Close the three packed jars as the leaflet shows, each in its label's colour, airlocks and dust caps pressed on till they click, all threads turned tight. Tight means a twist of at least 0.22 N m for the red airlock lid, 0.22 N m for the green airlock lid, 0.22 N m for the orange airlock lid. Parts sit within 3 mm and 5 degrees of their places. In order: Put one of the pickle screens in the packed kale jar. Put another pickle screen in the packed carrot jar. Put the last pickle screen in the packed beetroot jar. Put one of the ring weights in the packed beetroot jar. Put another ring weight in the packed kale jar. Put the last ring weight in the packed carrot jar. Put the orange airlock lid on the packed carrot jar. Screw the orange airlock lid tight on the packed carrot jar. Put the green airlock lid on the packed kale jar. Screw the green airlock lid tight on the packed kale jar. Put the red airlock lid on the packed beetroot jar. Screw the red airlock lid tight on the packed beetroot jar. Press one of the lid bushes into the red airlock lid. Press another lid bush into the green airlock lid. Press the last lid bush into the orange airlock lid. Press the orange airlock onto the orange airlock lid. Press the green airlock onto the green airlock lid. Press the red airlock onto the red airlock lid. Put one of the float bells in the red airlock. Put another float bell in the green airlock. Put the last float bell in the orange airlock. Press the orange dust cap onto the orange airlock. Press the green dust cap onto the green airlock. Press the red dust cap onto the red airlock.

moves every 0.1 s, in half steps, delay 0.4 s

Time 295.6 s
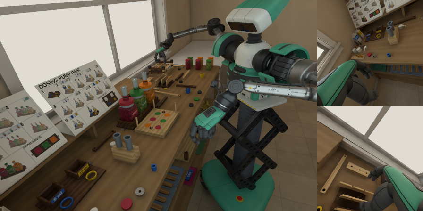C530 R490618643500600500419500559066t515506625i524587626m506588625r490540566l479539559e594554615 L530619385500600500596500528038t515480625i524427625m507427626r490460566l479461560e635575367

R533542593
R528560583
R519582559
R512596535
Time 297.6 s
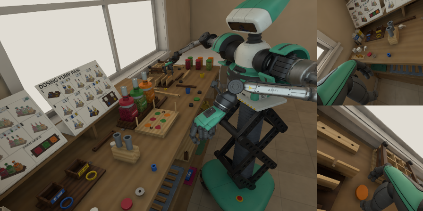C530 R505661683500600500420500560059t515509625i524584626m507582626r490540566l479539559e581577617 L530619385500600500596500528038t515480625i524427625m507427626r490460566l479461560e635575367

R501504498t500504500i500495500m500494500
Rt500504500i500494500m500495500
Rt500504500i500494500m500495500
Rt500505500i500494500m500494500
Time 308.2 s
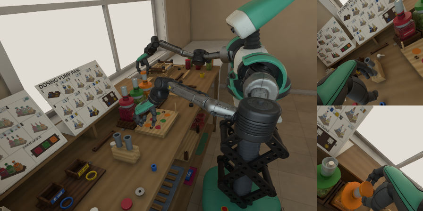C530 R460606557499600502407498536035t516519624i524570625m506568626r490542556l478542551e558594569 L474619417500600500597500476038t515480625i524427625m507427626r490460566l479461560e555575348

hold
hold
hold
R498514499
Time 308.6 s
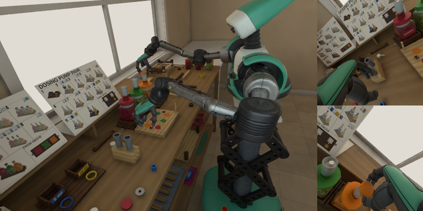C530 R460607557498600502407498536035t515519624i524570625m506568625r490542556l478542551e559595569 L474619417500600500597500476038t515480625i524427625m507427626r490460566l479461560e555575348

R500508500
R500504500
R498498499
R500496500
R501494498
hold
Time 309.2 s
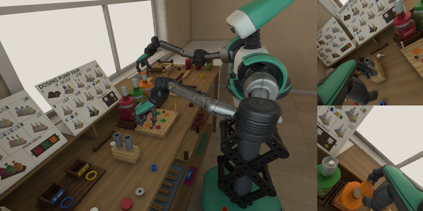C530 R460607557499600502407498536035t515519624i524570625m506568625r490542556l478542551e558595569 L474619417500600500597500476038t515480625i524427625m507427626r490460566l479461560e555576348

hold
R501494498
Rt504527493
hold
hold
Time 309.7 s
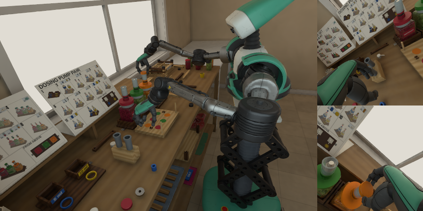C530 R460606557499600502407499536035t515518625i524570625m506568625r490542556l478542551e558594569 L474619417500600500597500476038t515480625i524427625m507427626r490460566l479461560e555576348

R500496500t502514497i499493498m500495498
Rt499500500i500499500m500499500
Rt500499500i500501500m500501500
Rt500499500i500502500m500502500
Rt500499500i500502500m500502500
Rt500498500i500503500m500503500
R500502500t500493500i500508500m500511500r500500503l500499501
Rt500495500i500508500m500511500r500499504l500498505
Rt500498500r500497504l500499504
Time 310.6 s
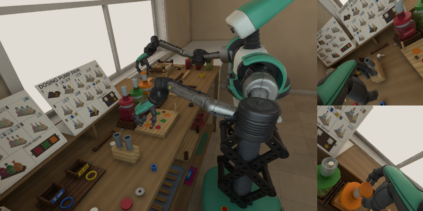C530 R460606557499600502407499536040t515515625i524572625m506570626r490542556l478542551e558594569 L474619417500600500597500476038t515480625i524427625m507427626r490460566l479461560e555575348

Rt500501500r500498505l500499503
R502490501t500498500i500505500m500505500r500499505l500500502
R504470501t500495500i500507500m500506500
R522456505500494500500r500500502l501500502
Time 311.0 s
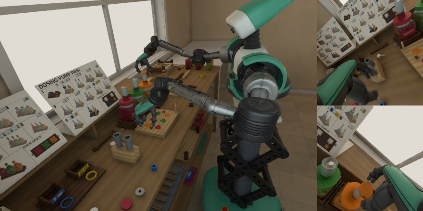C530 R460606557499600502407499536054t515510625i524580625m506580626r490542559l478540554e558594569 L474619417500600500597500476038t515480625i524427625m507427626r490460566l479461560e555575348

R553456513500486500500r500500502
R584470521500478500500l501500502
R603486525498470499500
R610504523499466497500e593520564
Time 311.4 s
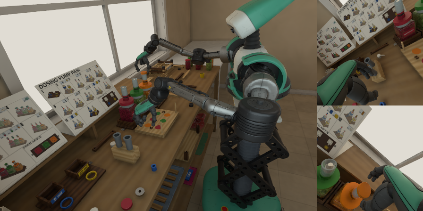C530 R461602557499600502407499536063t515508625i524586625m506586626r490540565l478540557e558593569 L474619417500600500597500476038t515480625i524427625m507427626r490460566l479461560e555575348

R608516516499464497500l500499501
R603524506499462497500
R599532500499460497500
R595534499499460497500
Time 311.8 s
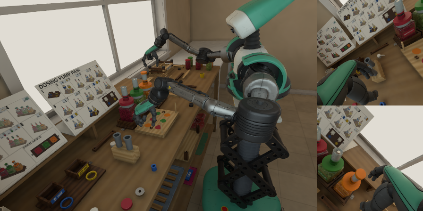C530 R478597561498600501402498519066t515506625i524587625m506587626r490540566l479540559e568595578 L474619417500600500597500476038t515480625i524427625m507427626r490460566l479461560e555575348

R591536498499460497500
R585536496499462497500
R576534493499466497500
R568532492499470497500e599418513
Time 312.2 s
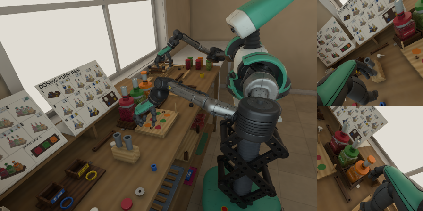C530 R499603563498600501400498492066t515506625i524587625m506587626r490540566l479539560e589598589 L474619417500600500597500476038t515480625i524427625m507427626r490460566l479461560e555575348

R555526493499474497500e591358504
R540520492501480498500e564346491
R533514494501484498500e543380483
R533516496498486499500
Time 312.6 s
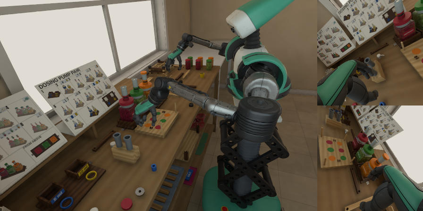C530 R516610562498600501405499467066t515506625i524587625m506587626r490540566l479539560e612593594 L474619417500600500597500476038t515480625i524427625m507427626r490460566l479461560e555575348

R534518500498486499500
R547530498498480499500
R569546495498472499500
R580562492498466499500
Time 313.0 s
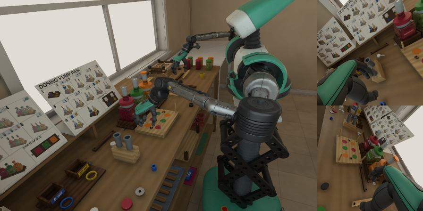C530 R525614560500600502411500454066t515506625i524587625m506587626r490540566l479539560e626566593 L474619417500600500597500476038t515480625i524427625m507427626r490460566l479461560e555575348

R578576492499466497500
R568588492499468497500
R552598496501470498500
R537598497501478498500
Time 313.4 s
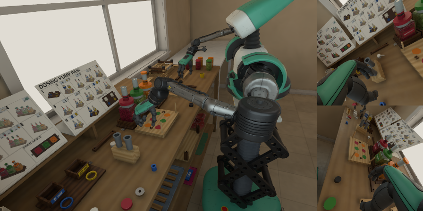C530 R536622560499600500420500440066t515506625i524587625m506587626r490540566l479539560e634557589 L474619417500600500597500476038t515480625i524427625m507427626r490460566l479461560e555575348

R523592499
R513578500500496500500
R506562500
R503540499
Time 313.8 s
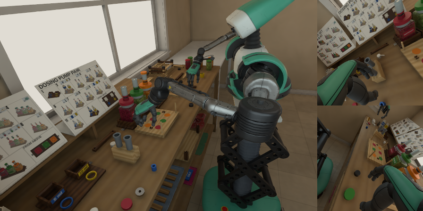C530 R549641558500600500435500424066t515506625i524587625m506587626r490540566l479539560e639557587 L474619417500600500597500476038t515480625i524427625m507427626r490460566l479461560e555575348

hold
hold
hold
hold
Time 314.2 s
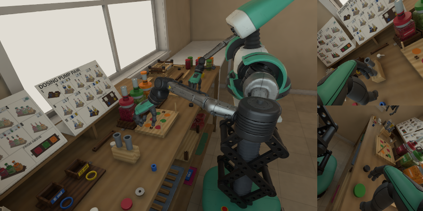C530 R552656558500600499437500422066t515506625i524587625m506587626r490540566l479539560e635563590 L474619417500600500597500476038t515480625i524427625m507427626r490460566l479461560e555575348

hold
R499514496t500502500i500496500m500497500
R500528494t500504500i500495500m500495500
R502538494i500495500
R501540496t500504500i500495500m500494500
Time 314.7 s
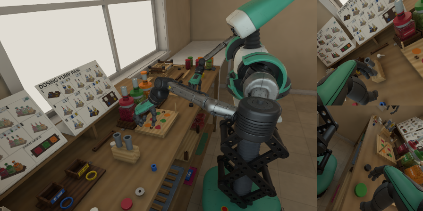C530 R552657558500600500437500422066t515506625i524587625m506587626r490540566l479539560e634564590 L474619417500600500597500476038t515480625i524427625m507427626r490460566l479461560e555575348

R501536496t500503500i500495500m500494500
R501524498t500504500i500495500m500494500
R500512500i500495500m500494500
Rt500504500i500495500m500494500
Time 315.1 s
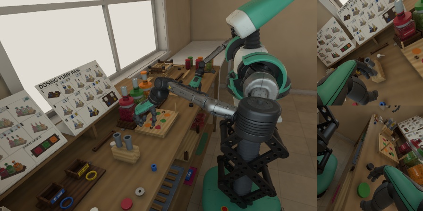C530 R552663557500600500437500422058t515509625i524582625m506583626r490540566l479539560e633567592 L474619417500600500597500476038t515480625i524427625m507427626r490460566l479461560e555575348

Rt500504500i500495500m500494500
Rt500504500i500495500m500494500
Rt500505500i500495500m500494500
Rt500501500i500495500m500497500
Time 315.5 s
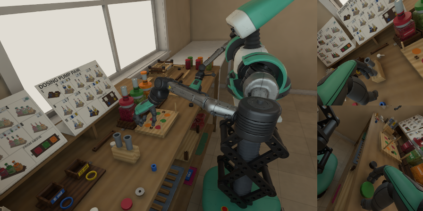C530 R552667556500600500437499422048t515513625i524576625m506576626r490540566l479539560e631570592 L474619417500600500597500476038t515480625i524427625m507427626r490460566l479461560e555575348

Ri500498500m500500499
Rt501511498i499496499m500495498r500500499l500500499
R502498501t502522496i499492498m500491497r500500497l501500497
R502482501t502528493i498488497m499487496
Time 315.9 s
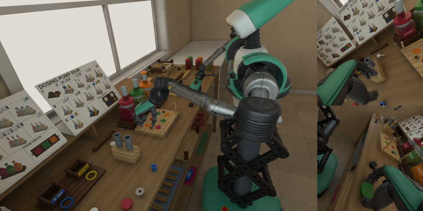C530 R551667556500600500437499422040t515516625i524571626m506571626r490540566l479539560e631570592 L474619417500600500597500476038t515480625i524427625m507427626r490460566l479461560e555575348

R500458500501502498500i498487497r500500497l501501497
R498430499500506500500t502527493i498486496m499485495r500500497l501501497
R496408499500510500500r500500497
R492396498500512500500r500500497l500500498
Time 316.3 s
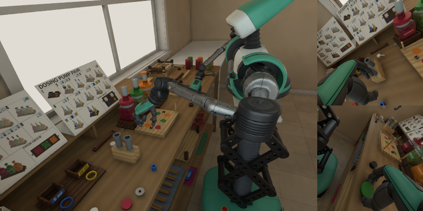C530 R552667556500600500437500422037t515518624i524570625m507570625r490540564l479539558e631570592 L474619417500600500597500476038t515480625i524427625m507427626r490460566l479461560e555575348

R482392496500514500500r500500497l500500498e527450475
R468394496500518500500
R456400494498520499500
R437408494500520500500r500501498l500501499
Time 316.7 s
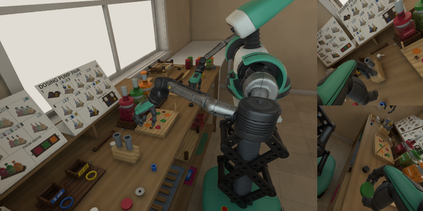C530 R551651557500600500433500426036t515519624i524569625m506569625r490540561l480540555e635562590 L474619417500600500597500476038t515480625i524427625m507427626r490460566l479461560e555575348

R425420492500520500500
R419436491500520500500
R417448490500518500500t502527493r499501499l500501499
R426460495499518502500
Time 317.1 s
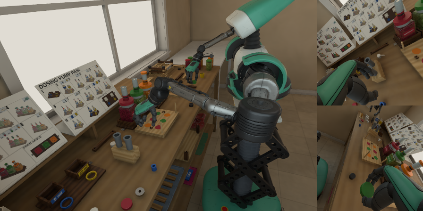C530 R544630556500600500424500435036t515518624i524569625m505569625r491540559l479540553e639554586 L474619417500600500597500476038t515480625i524427625m507427626r490460566l479461560e555575348

R439470499499516502500e424664522
R446476497499514502500m500487496r500502499e419642503
R446474491501510503500
R438474490502514501500
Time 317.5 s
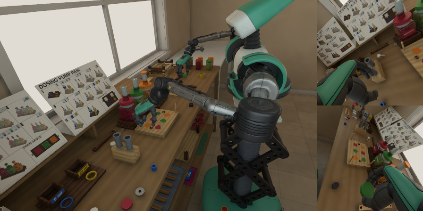C530 R527617554501600501416501445036t515518624i524569625m505569625r490541557l479541552e628564592 L474619417500600500597500476038t515480625i524427625m507427626r490460566l479461560e555575348

R416468486500518500500
R399464480500520500500
R394464478502520501500
R395468474502520501500
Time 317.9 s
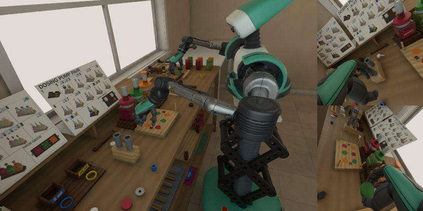C530 R516612554500600500411500454036t515518624i524569625m506570625r490543556l478542551e612592594 L474619417500600500597500476038t515480625i524427625m507427626r490460566l479461560e555575348

R396472471501520503500
R396474464501518503500
R397478462501516503500
R396482458503516503500
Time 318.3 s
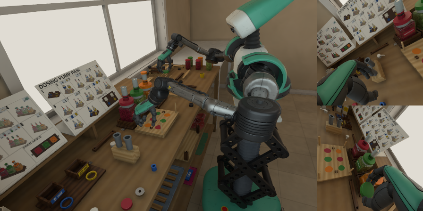C530 R495605549501600500406501467036t515519624i524569625m506570626r490543556l478542551e587600587 L474619417500600500597500476038t515480625i524427625m507427626r490460566l479461560e555575348

R396488456503514503500
R403490456501508503500
R413494457
R428496462
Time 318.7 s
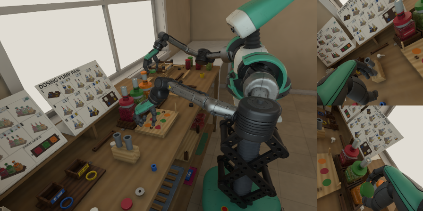C530 R474600542502600499402502479036t515518624i524569625m506570626r490543556l478542551e566596576 L474619417500600500597500476038t515480625i524427625m507427626r490460566l479461560e555575348

R442496471
R462498481
R481498494
hold
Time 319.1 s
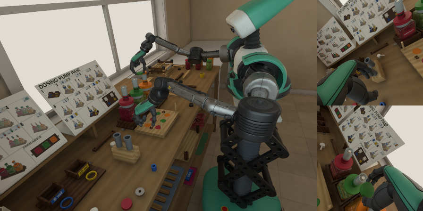C530 R455599532502600500401502485036t515519624i524569625m506570626r490543556l478542551e551589561 L474619417500600500597500476038t515480625i524427625m507427626r490460566l479461560e555575348

hold
hold
R500512494503502505500
R498524487506502508500
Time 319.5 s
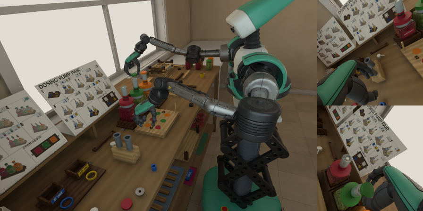C530 R448599529502600500401502484036t515519624i524569625m506570626r490543556l478542551e546584552 L474619417500600500597500476038t515480625i524427625m507427626r490460566l479461560e555575348

R497526489
R500520494
R501514498
R500510500
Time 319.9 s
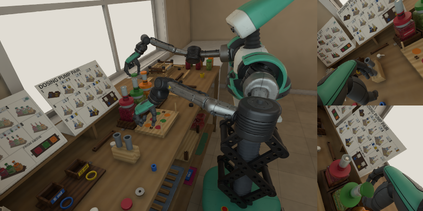C530 R448600528499600501401499485036t515519624i524569625m506570626r490543556l478542551e546585553 L474619417500600500597500476038t515480625i524427625m507427626r490460566l479461560e555575348

R500510500
R500510500
R500506500
hold
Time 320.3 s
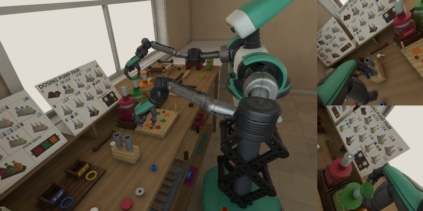C530 R448604527497600503401498485036t515519624i524569625m506570626r490543556l478542551e547589554 L474619417500600500597500476038t515480625i524427625m507427626r490460566l479461560e555575348

hold
R500504500
R500508500
R500510500
R500514500
R499516502
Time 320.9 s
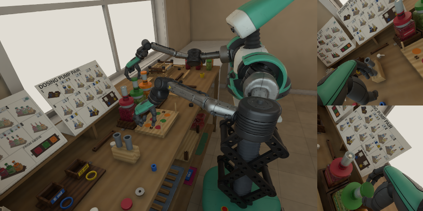C530 R448606527497600503401498485036t515519624i524569625m506570626r490543556l478542551e547589554 L474619417500600500597500476038t515480625i524427625m507427626r490460566l479461560e555575348

R499518502
R499520502
R499520502
hold
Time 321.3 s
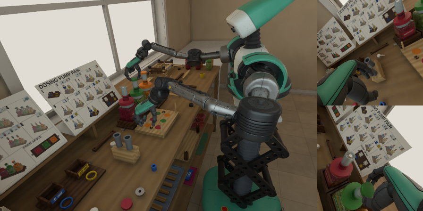C530 R448606527497600503401497485036t514519624i524569625m506570625r490543556l478542551e548590554 L474619417500600500597500476038t515480625i524427625m507427626r490460566l479461560e555575348

R499518502
R499514502
R499508502
R499504502
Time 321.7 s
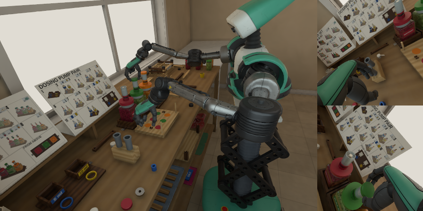C530 R448607527496600503401497485036t514519624i524569625m506570625r490543556l478542551e548590554 L474619417500600500597500476038t515480625i524427625m507427626r490460566l479461560e555575348

R499498502
R500496500
R500494500
hold
hold
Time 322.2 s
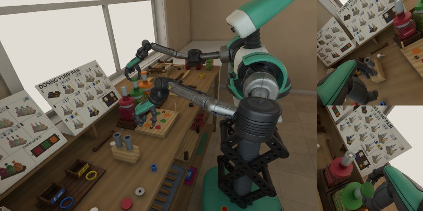C530 R448606527497600503401498485036t514518624i524569625m506569625r490543556l478542551e548590554 L474619417500600500597500476038t515480625i524427625m507427626r490460566l479461560e555575348

hold
Rt501514498i499493499m501493498
R499498502t500501500i500499500m500499500
Rt500499500i500501500m500501500
Rt500499500i500502500m499502500
Rt500499500i500502500m500502500
Rt500498500i500503500m500503500
Rt500493500i500509500m500510500r500499502l500499501
Rt500495499m500509499r500498506l500498505
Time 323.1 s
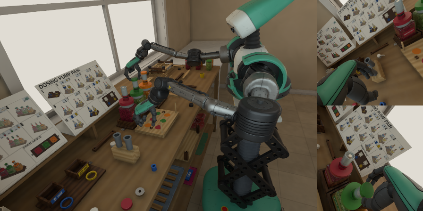C530 R447606527497600503401498485040t515516625i524571625m506571626r490543556l478542551e547590554 L474619417500600500597500476038t515480625i524427625m507427626r490460566l479461560e555575348

Rt500498500i499507500r500499505l500499504
Rt500501500r500499503l500499503 L501500498t500501500i500499501m500499500
R502484501t500502500m501501500r500500502l500500502 L495502484t500507500i500493501m500493500
R504466501r500500502e497476503 L485504462t500512500i500488500m500487500
R529464516r500500502l501500502 L474508437t500513500i500488500m500487500
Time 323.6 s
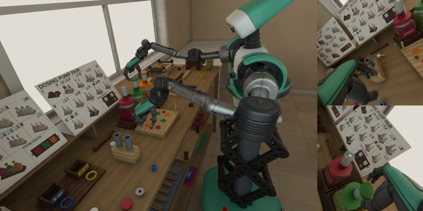C530 R447606527497600503401498485054t515510624i524579625m506580625r490541560l478540554e547590554 L474619417500600500597500476038t515480625i524427625m507427626r490460566l479461560e555575348

R558478536r500500502 L468510418i500492499
R581500554r500500502l501500502 L466510409
R592514561r500500502 L465510407
R595524562 L464514404
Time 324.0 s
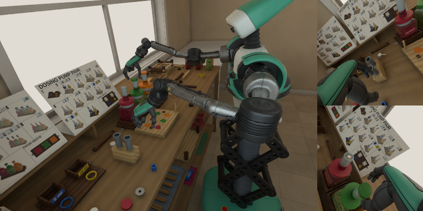C530 R448603527497600503401498485054t515512624i523581625m506581625r490541562l478540556e547587554 L472619413500600500597500476050t515486625i524421626m507420626r490460566l479461560e557576347

R594528560r500499501l500499501 L460514403
R592530559499502496500 L462518404
R592530559499504496500 L463526406
R592530559499508497500 L466540411
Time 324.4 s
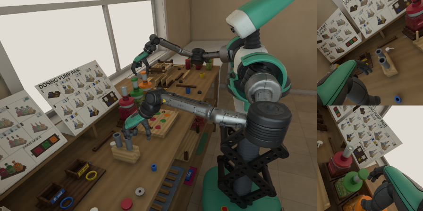C530 R462601537497600503401497485054t515512624i523581625m507582625r490541565l479540559e557593568 L465622395500600500597499476067t515494625i524413625m507412626r490460566l479461560e562578345

R594530560497512497500 L468554418
R594530560497514495500 L473570433
R592528561497514495500e619470543 L481584448501498503500
R585526557497512497500 L488588465
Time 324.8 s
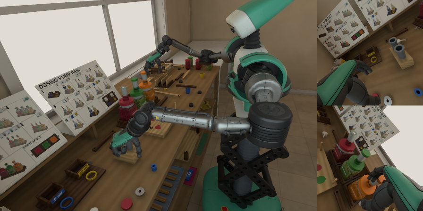C530 R481607549497600503401498487054t515512624i523581625m507582625r490540566l479539560e575600581 L458626375501600500597499476067t515494625i524413625m507412626r490460566l479461560e562578345

R578524551499510497500 L493582481
R565520540499506497500 L496570492
R551516531499504497500 L499556497
R530508518 L501534498
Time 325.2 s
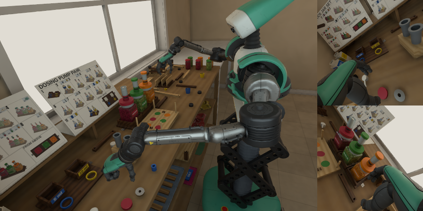C530 R500613562499600501400499496054t515512624i523581625m507582625r490540566l479539560e598598591 L452640360501600500597500476067t515494625i524413625m507412626r490460566l479461560e557579347

hold
hold
hold
hold
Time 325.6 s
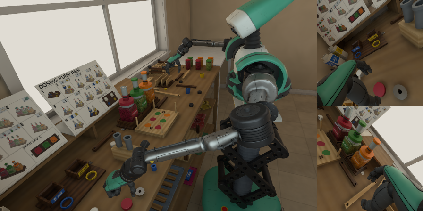C530 R514618571500600500400500502054t515512624i523581625m507582625r490540566l479539560e619583595 L451655357500600500597500476067t515494625i524413625m507412626r490460566l479461560e554581349

hold
hold
R500500500 L499500502
hold
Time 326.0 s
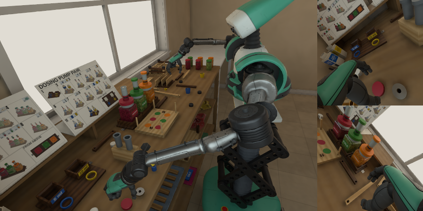C530 R515618571500600500400500502054t515512624i523581625m507582625r490540566l479539560e621580595 L451656357500600500597500476067t515494625i524413625m507412626r490460566l479461560e553581349

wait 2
L504512495t500497500i500506501m500505500
L508526488498500499500t500496500
L508538488i500505500m500505500
L505540491t500496500i500504500m500505500
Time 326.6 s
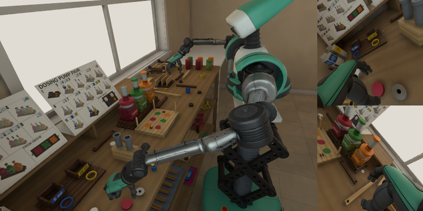C530 R515618571500600500400500502054t515512624i523581625m507582625r490540566l479539560e621581595 L451656358500600500597500476067t515494625i524413625m507412626r490460566l479461560e553581349

L502534494i500505500m500505500
L501524498t500496500i500505500m500506500
L500512500t500496500i500506500m500506500
Lt500496500i500506500m500506500
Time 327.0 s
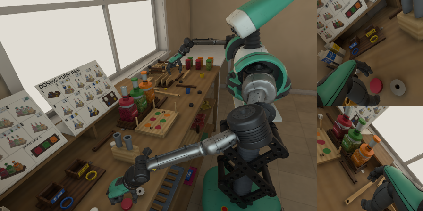C530 R515618571500600500400500502054t515512624i523581625m507582625r490540566l479539560e621581595 L452662356500600500597500476058t515491625i524419626m507417626r490460566l479461560e553582349

Lt500496500i500506500m500506500
Lt500495500i500506500m500506500
Lt500495500i500506500m500506500
Lt500500499i500502500m500503500
